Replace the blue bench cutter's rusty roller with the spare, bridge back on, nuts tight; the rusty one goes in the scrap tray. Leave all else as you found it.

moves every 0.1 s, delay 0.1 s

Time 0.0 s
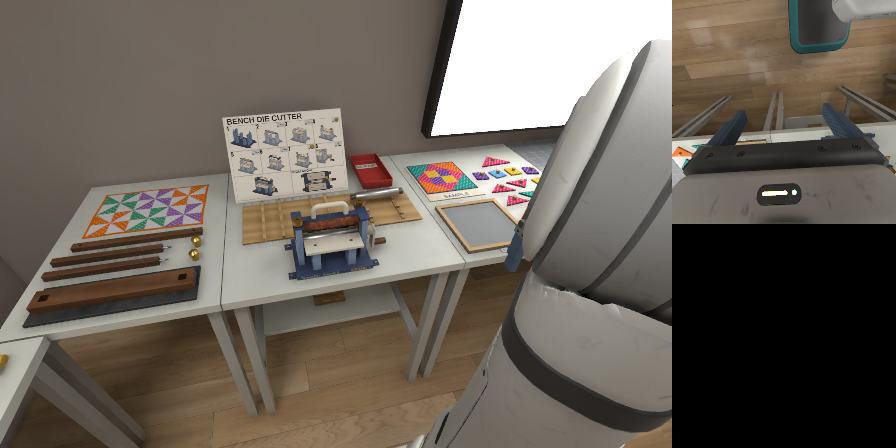C540 R588603346500600499402500480110e534519275

hold
B502500500
B508500500
B516500500
B523500500
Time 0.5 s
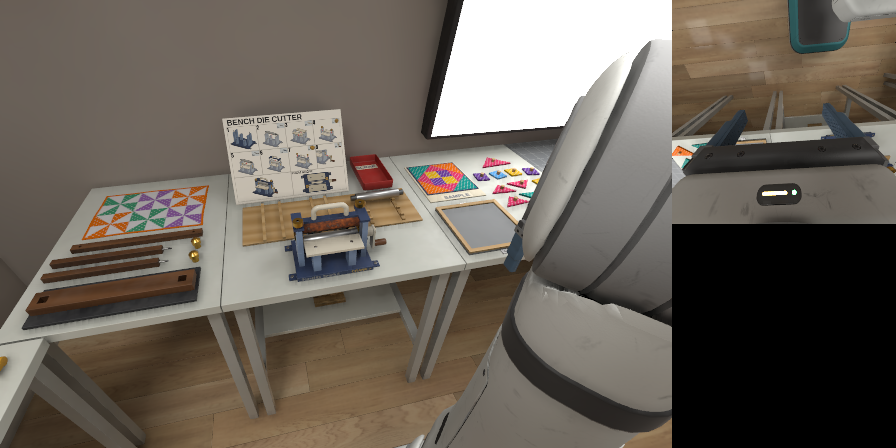C539 R588603346500600500402500480110e534519274

B530500500
B537500499
B543500499
B548500499
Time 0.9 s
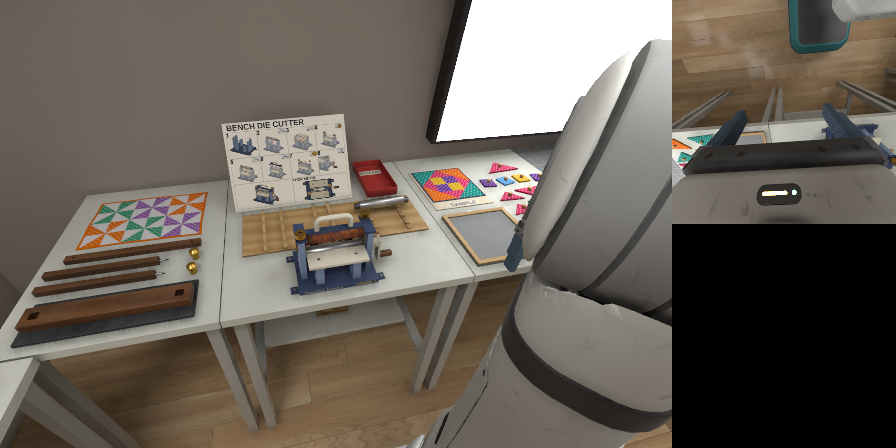C539 R588603346500600500402500480110e535519273

B552500499
B554500499
B555500498
B555500498
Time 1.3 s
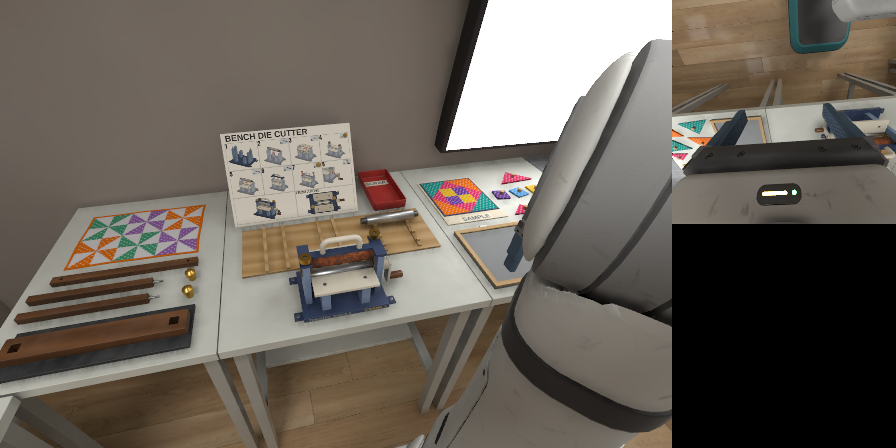C540 R588603346500600500402500480110e535519272

B554500498
B552500498
B548499498
B543499497
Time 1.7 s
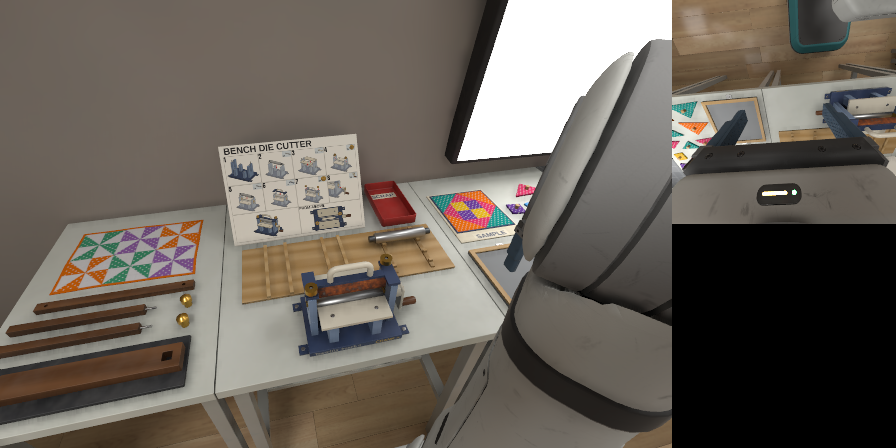C540 R588603346500600499402500480110e535519272

B538499498
B531499500
B523499500
B515499500
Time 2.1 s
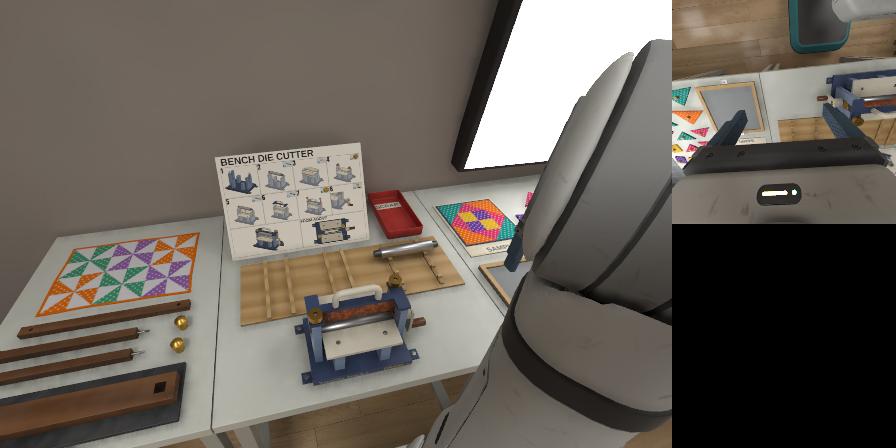C540 R588603346500600499402500480110e534519274

B508499500
hold
hold
hold
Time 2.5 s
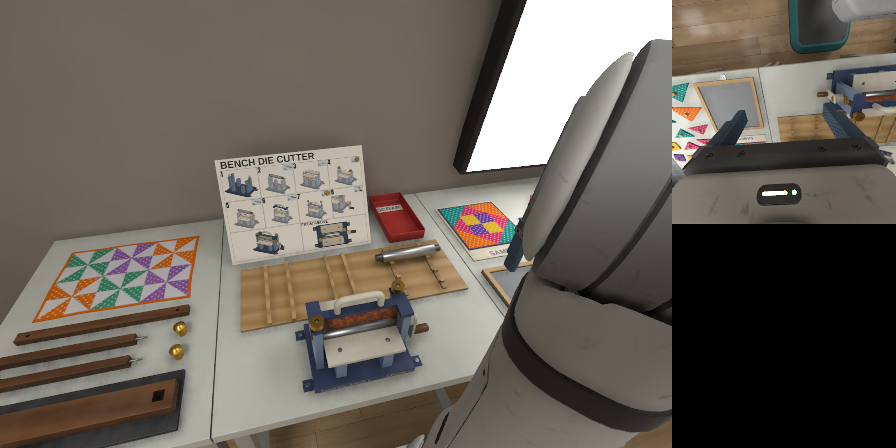C540 R588603346500600499402500480110e534519275

hold
R492500502500507500460 B500500500
R483500504500516500460
R475500506500529500460
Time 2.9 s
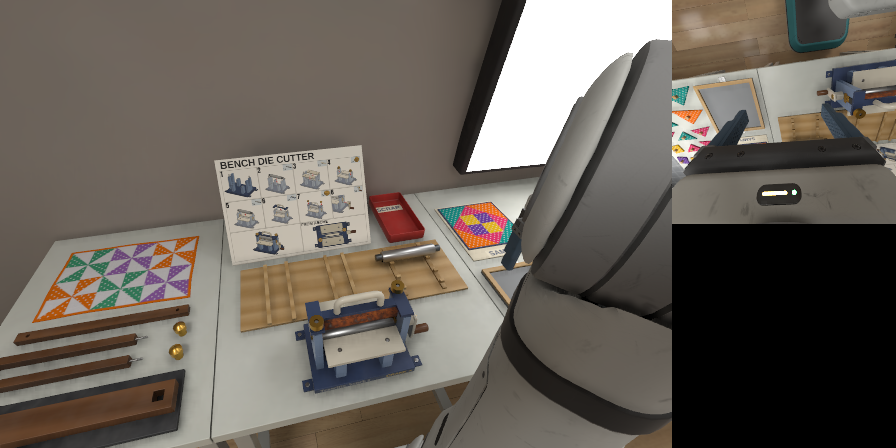C540 R585603347500600499400500490098e533519274

R472500507500541500460
R471500507500549500460
R470500507500552500465
R470500507500553501500
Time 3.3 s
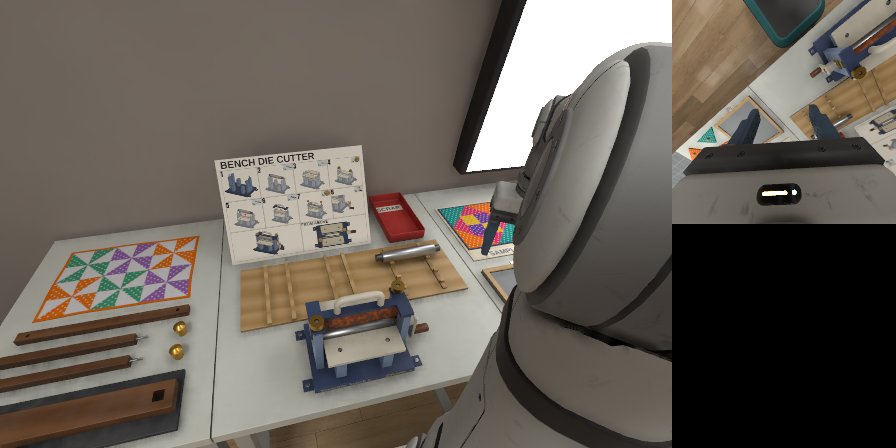C540 R574603349500600499411501545066e532519272

R470501507501553501500
R470502508500553500500
R470502508500553500500
R470502507500553501500
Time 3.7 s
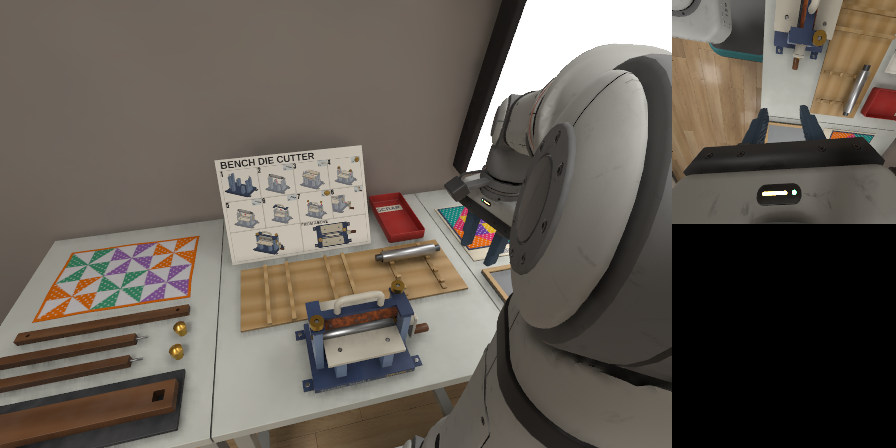C540 R560604353500600499476501597045e530519270

R470502507501553501500
R470502507501553501500
R470503507500553500500
R470504507500553500500
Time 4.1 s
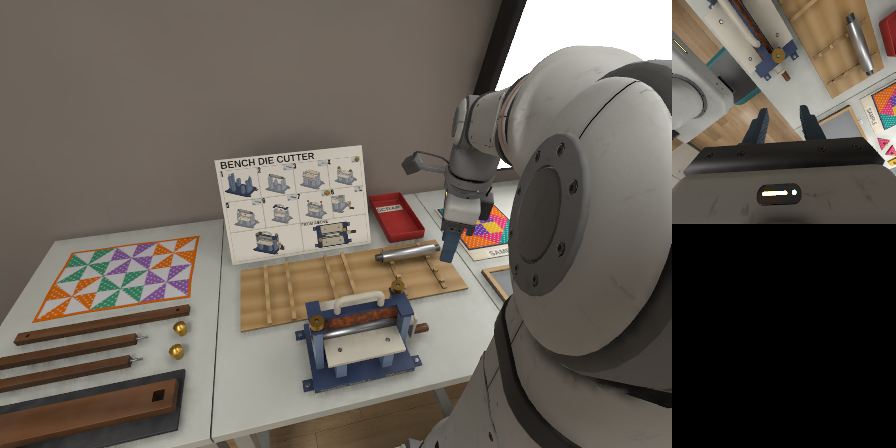C540 R549605355500600500541500591045e530519269

R471506508500552501500
R471508507500548501500
R473511507500541501500
R479515505500527500500
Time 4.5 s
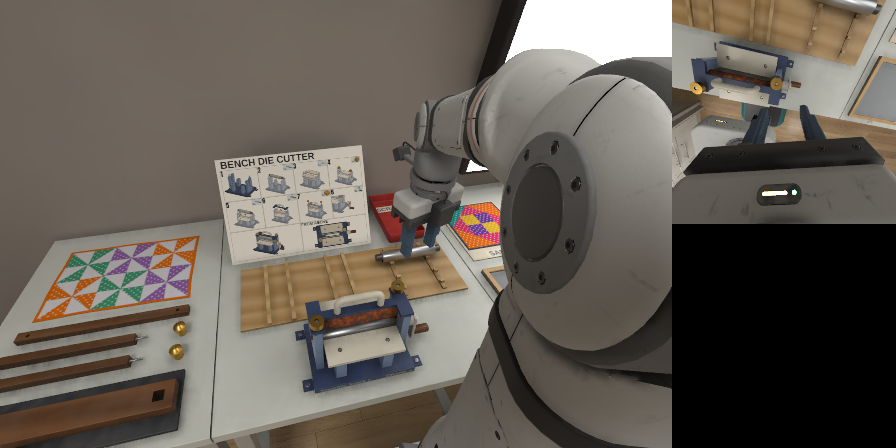C540 R537608358500600499591501542045e530519271

R487519503500515500500
R494520501
R498516501
R500509500
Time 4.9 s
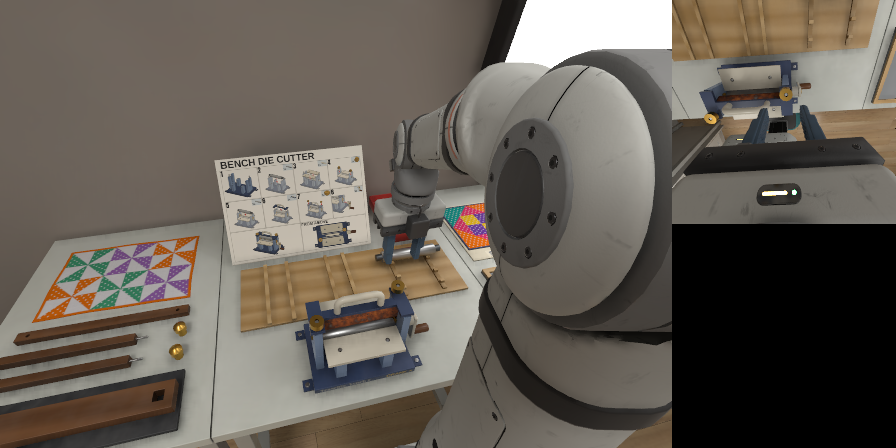C540 R532616360500600499597500524045e530519276

hold
R500500500
hold
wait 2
R501507500501500500495
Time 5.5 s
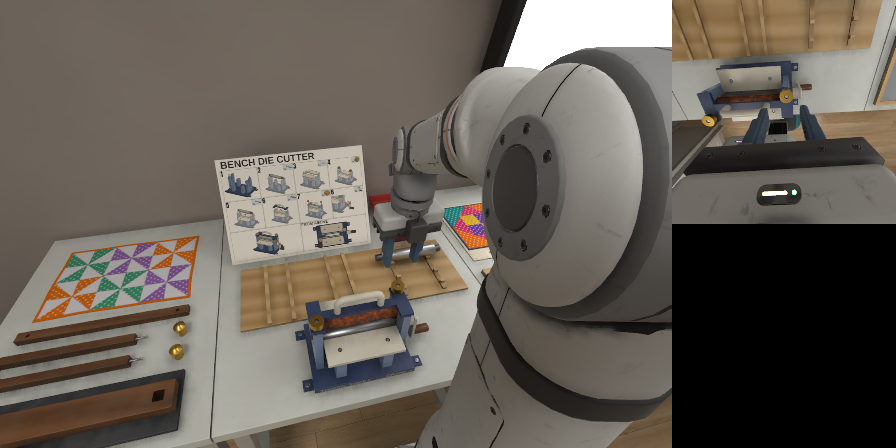C540 R532617360500600499597501524045e530519276

R502516500
R503528499
R503535500
R501534500
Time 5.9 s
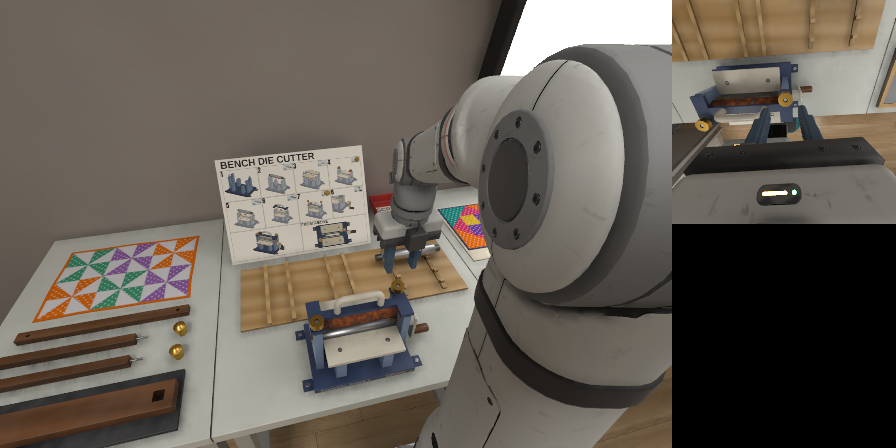C540 R533625359500600500597500524040e530519281

R500528500
R500521499
R500515500
R500508500
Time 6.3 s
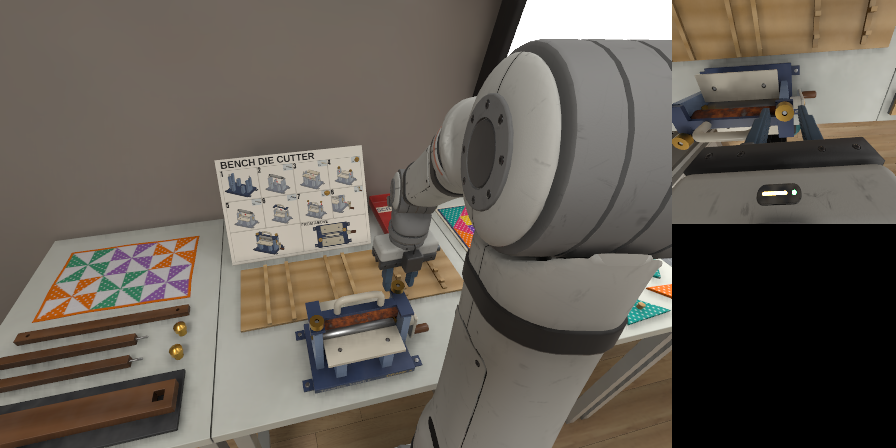C540 R533636359500600500597500524040e531520287

R500503500
hold
R500499500500500500460
hold
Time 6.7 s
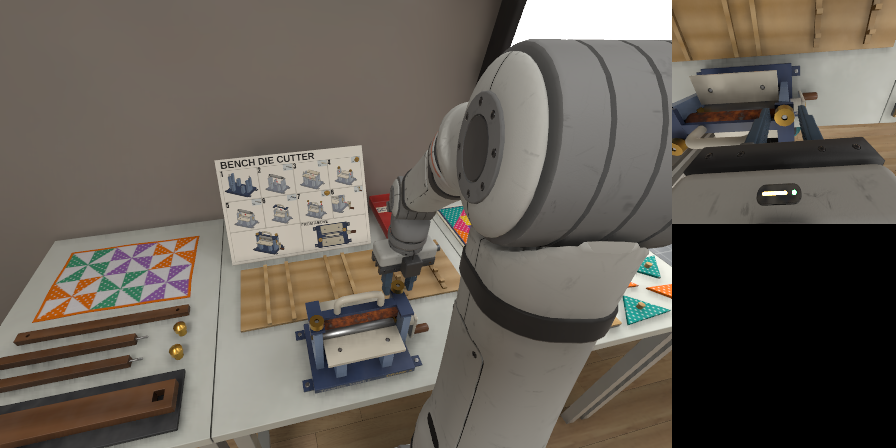C540 R533638359500600500597500524040e531520287

hold
R500500500
hold
hold
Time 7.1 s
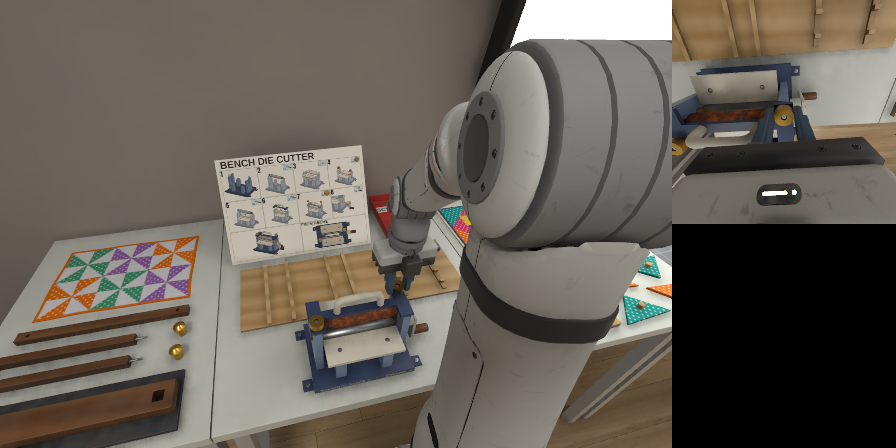C540 R533638359500600500597500524027e531521287

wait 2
R499500500500486500500
R499500500500469500500
R499500500500454500500
R499500500500445500500
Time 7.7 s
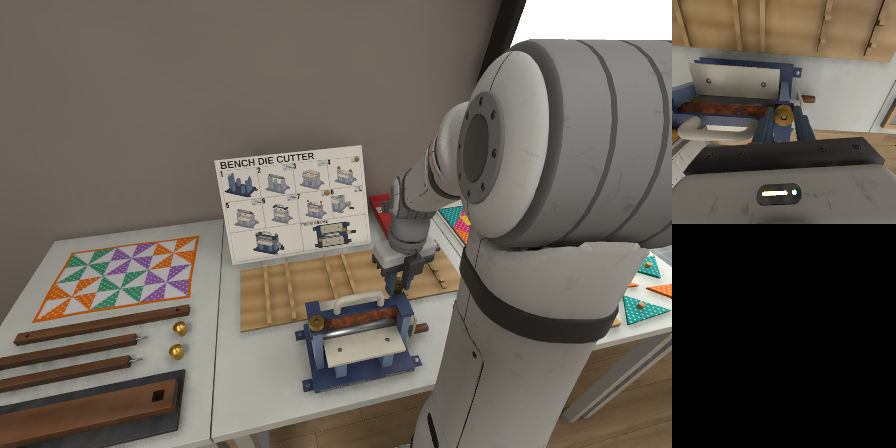C540 R533638359500600500590500543027e531521287

R499500500500441500500
R499500500500439500500
R500500500500439500500
R500500500500439500500
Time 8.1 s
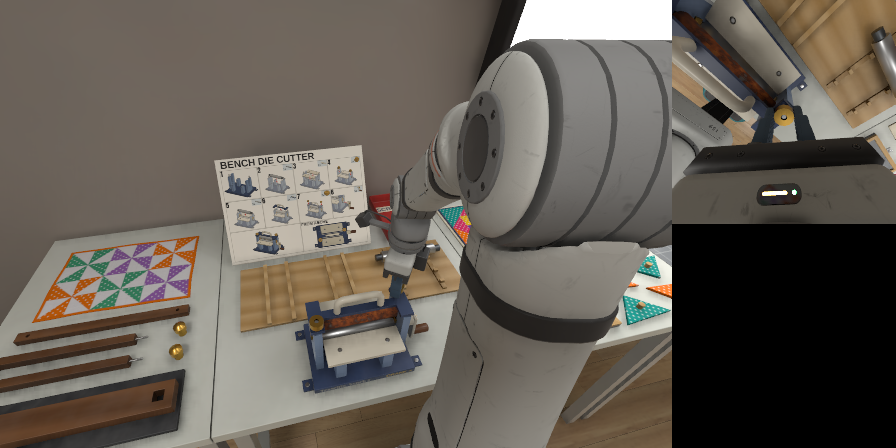C540 R533638359500600500520501598027e531521287

R500500500501439500500
R500500500501440500500
R500500500501440500500
R500500500501440500500
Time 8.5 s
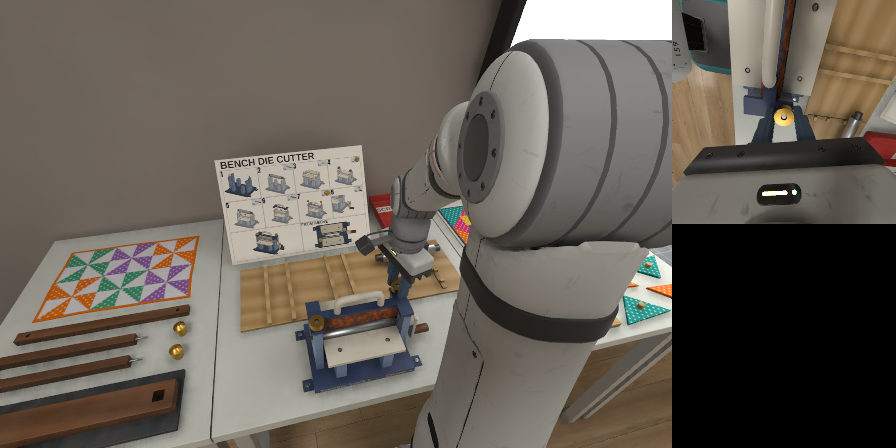C540 R533637359500600499447500584027e531521287

R499500501501440500500
R499500501501440500500
R499500501501440500500
R499500501501440500500
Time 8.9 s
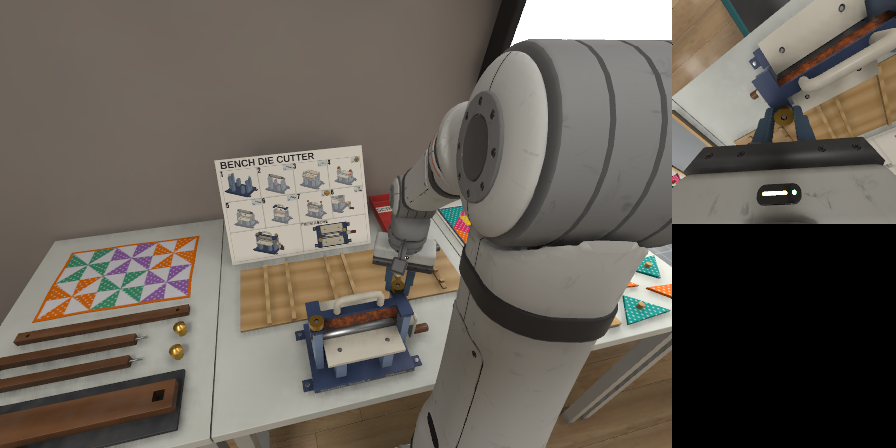C540 R533637359500600499400500503027e531521288

R499500501501440500500
R499500501501440500500
R499500501501439500500
R499500501501439500500
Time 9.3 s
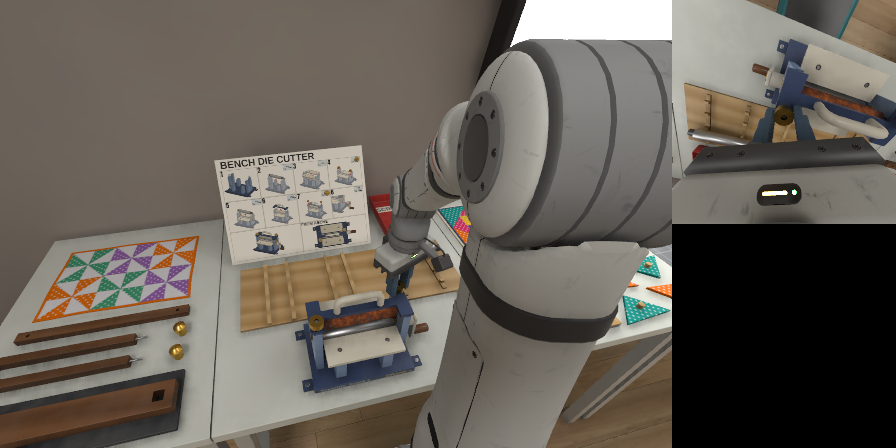C540 R533637359500600499425499434027e531521288

R499500500501440500500
R499500500501440500500
R499500500501440500500
R499500500501440500500
